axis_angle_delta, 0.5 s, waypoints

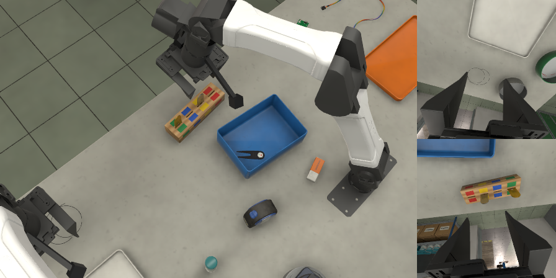R 465 -154 136, 27 2 -96, -4 100 1, 75. L 398 297 134, 2 -4 -100, -6 100 -4, 75. Camera 123 165 922, 28 -28 -92, -71 -71 0

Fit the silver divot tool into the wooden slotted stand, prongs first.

done
